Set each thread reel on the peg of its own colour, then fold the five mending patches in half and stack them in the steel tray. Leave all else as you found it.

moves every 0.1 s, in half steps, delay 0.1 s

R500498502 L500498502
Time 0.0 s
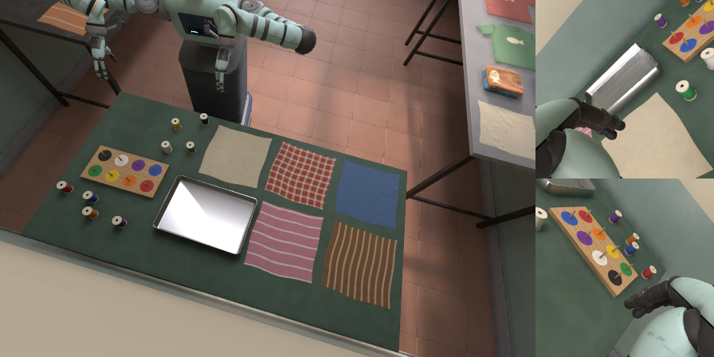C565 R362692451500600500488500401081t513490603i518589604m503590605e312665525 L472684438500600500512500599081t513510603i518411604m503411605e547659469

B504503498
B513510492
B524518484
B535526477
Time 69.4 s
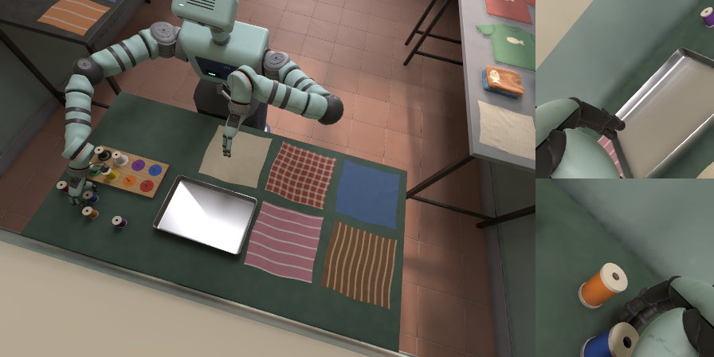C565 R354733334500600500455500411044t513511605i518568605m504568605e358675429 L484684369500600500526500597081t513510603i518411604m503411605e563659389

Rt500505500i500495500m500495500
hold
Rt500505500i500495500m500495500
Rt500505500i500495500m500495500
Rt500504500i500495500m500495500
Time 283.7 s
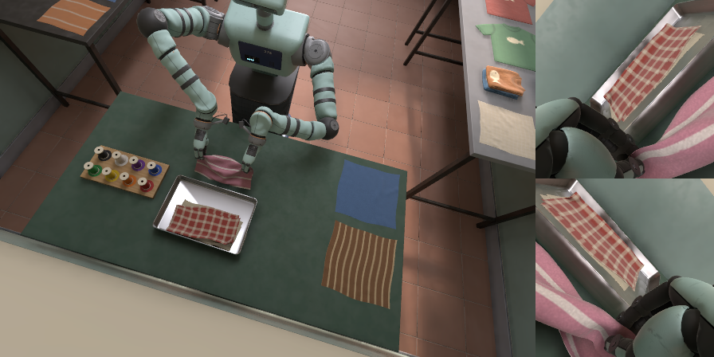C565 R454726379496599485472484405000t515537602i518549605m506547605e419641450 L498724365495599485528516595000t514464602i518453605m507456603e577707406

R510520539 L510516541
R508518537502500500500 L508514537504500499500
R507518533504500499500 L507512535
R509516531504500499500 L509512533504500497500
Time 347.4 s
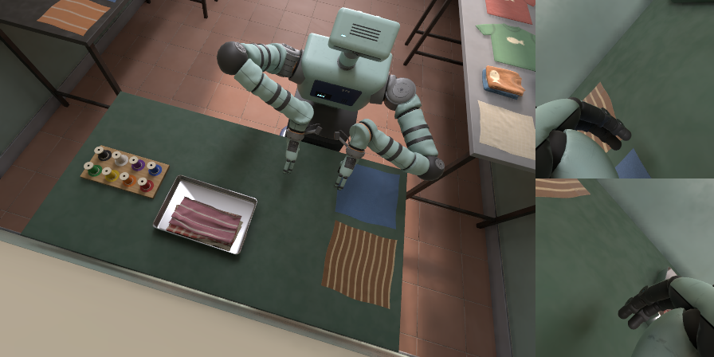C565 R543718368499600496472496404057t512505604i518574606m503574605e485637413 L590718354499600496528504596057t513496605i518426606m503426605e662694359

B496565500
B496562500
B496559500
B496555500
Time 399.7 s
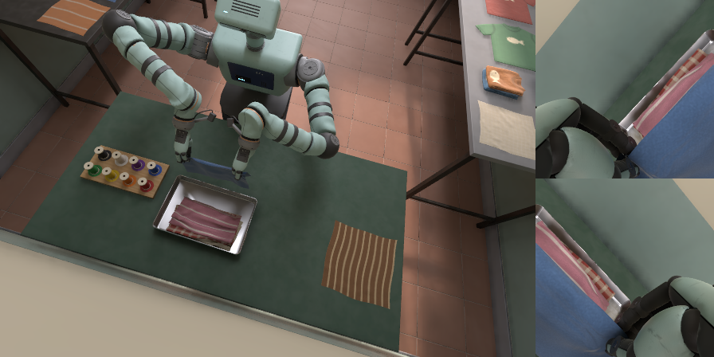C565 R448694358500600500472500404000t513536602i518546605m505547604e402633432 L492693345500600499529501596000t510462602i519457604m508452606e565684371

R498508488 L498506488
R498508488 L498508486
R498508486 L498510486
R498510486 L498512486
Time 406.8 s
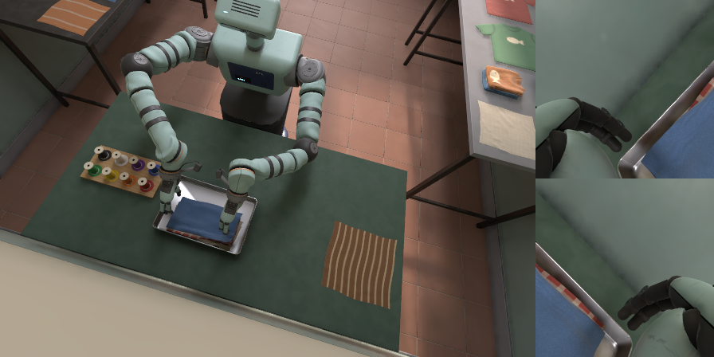C565 R438712325499600496470496405053t513507604i518572605m503573605e411652414 L485713310499600496530504595053t512493604i518428605m503428605e551696373

R501496506 L503494506500500500500
hold
L500498502
hold
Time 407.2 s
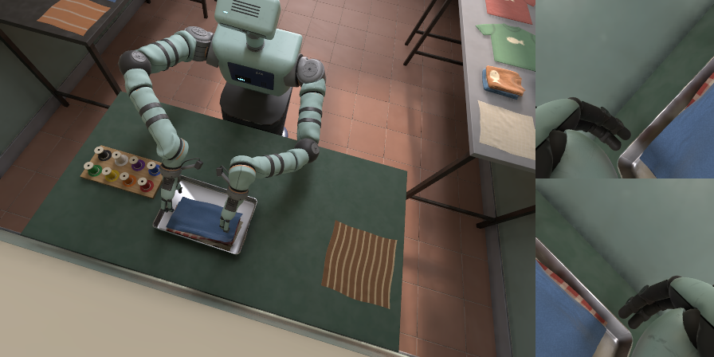C565 R438712326499600496470496405057t512505604i518574605m503574605e410651414 L485712311499600496530504595057t512495604i518425605m503426605e551696373

B500504500
B500510500
B500517500
B500525500
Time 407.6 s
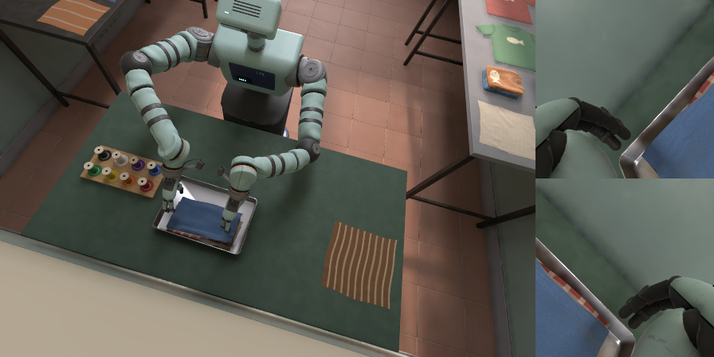C565 R440712325500600496470496405057t512505604i518574605m503574605e412651414 L487712311500600496530504595057t512495604i518425605m503426605e553696372

B499532499
B499538499
B499544500
B499550500
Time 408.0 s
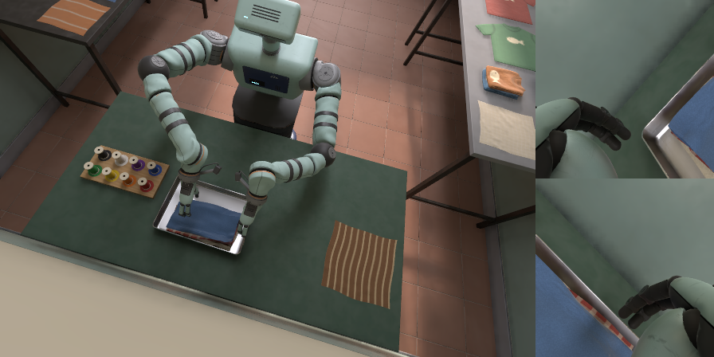C565 R455712322499600496470496405057t512505604i518574605m503574605e425651411 L502712307499600496530504595057t512495604i518425605m503426605e566696369

B500555499
B500559499
B499562500
B499566500
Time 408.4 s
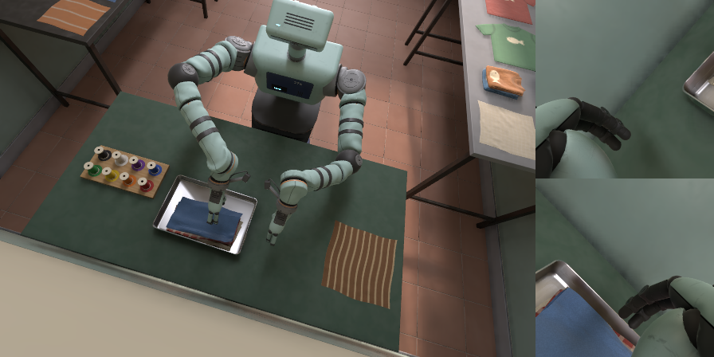C565 R479712316499600497470497405057t512505604i518574605m503574605e448651405 L526712301499600496530504595057t512495604i518425605m503426605e589696363

B499568499
B499569499
B499570500
B499570500
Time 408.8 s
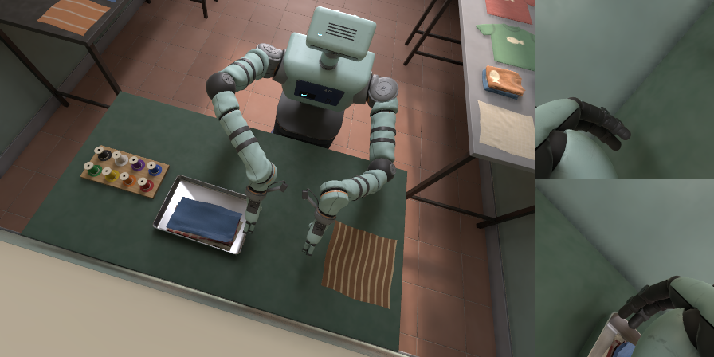C565 R509712308499600496469496405057t512505604i518574605m503574605e477651398 L555712294499600496531504595057t512495604i518425605m503426605e618696355

B499569499
B499568499
L501496504 B499566500
B499562500
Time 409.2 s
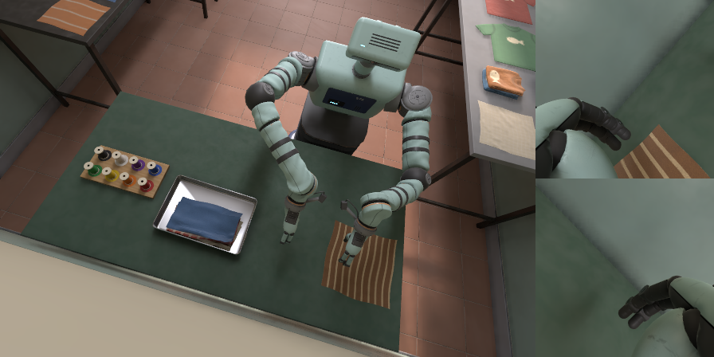C565 R538712301499600497469496405057t512505604i518574605m503574605e507651390 L585712286499600496531504595057t512495604i518425605m503426605e648696348

B499558499
B499554499
B500549500
B500543500
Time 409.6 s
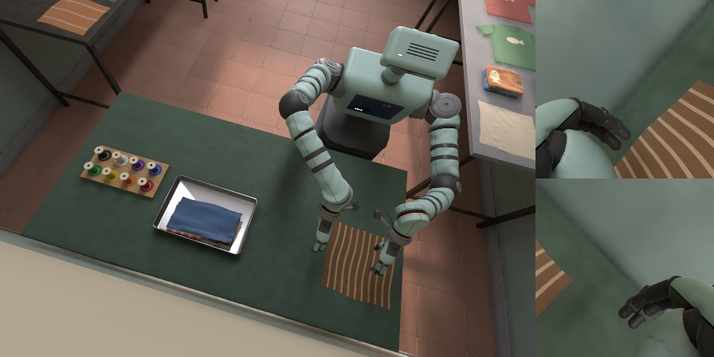C565 R563712295499600497469496405057t512505604i518574605m503574605e532651384 L609712280499600496531504595057t512495604i518425605m503426605e673696341

B499537499
B499531499
B500524500
B500517500
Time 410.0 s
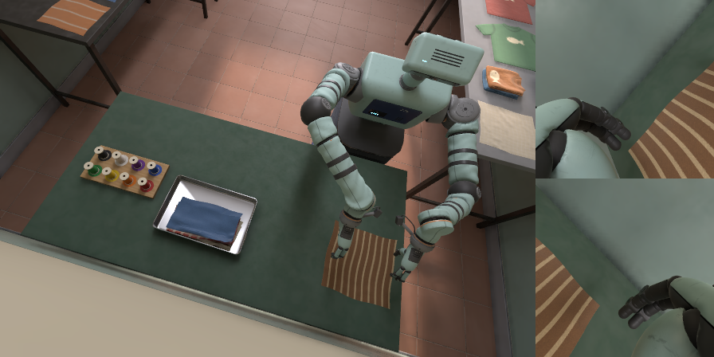C565 R578712291499600497469496405057t512505604i518574605m503574605e548651380 L624712276499600496531504595057t512495604i518425605m503426605e689696337

B500509500
hold
hold
hold
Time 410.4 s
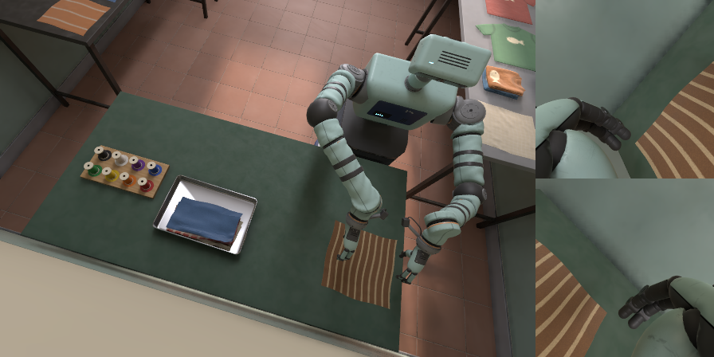C565 R581712290499600497469497405057t512505604i518574605m503574605e553651378 L627712275499600496531504595057t512495604i518425605m503426605e694696335

hold
hold
R502506502 L502506502
R502516502 L502516502
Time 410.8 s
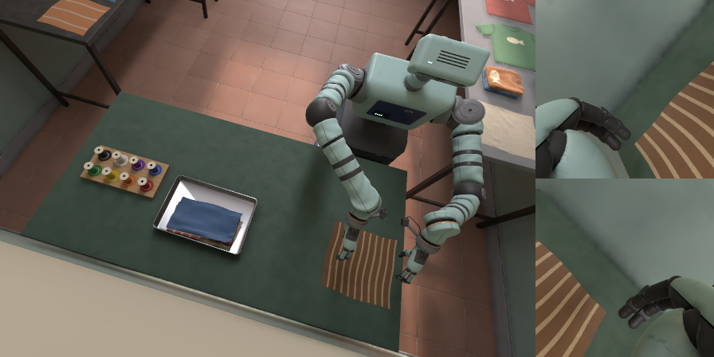C565 R581712290499600496469496405057t512505604i518574605m503574605e553651378 L627712275499600496531504595057t512495604i518425605m503426605e694696335

R502526502 L502524502
R504532499t500501500i500499500m500499500 L504530501t500499500i500501500
R504540499 L504540501
R506548499500498500500 L506550501500498500500m500501500
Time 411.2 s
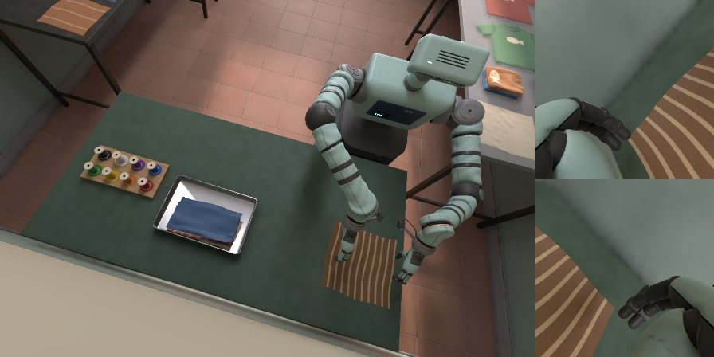C565 R581721289499600497469497405056t512505604i518574605m503574605e554655376 L627721274499600496531504595057t512495604i518426605m503426605e695701336

R506550499 L506552501i500501500
R506550499 L504550499
R506544499 L504542499502500500500
R504536499 L504534501
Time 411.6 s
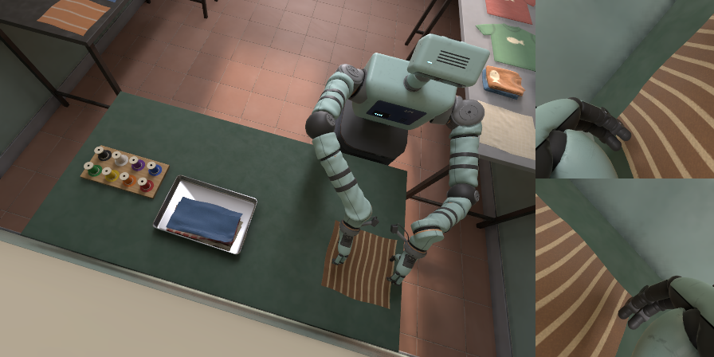C565 R582731289499600497470497405056t512505604i518573605m503573605e555660374 L628731274499600497530503595056t512495604i518427605m503427605e696705338

R502526502 L503526504
R502518502 L502518502
R500508502500500500500 L502508502
hold
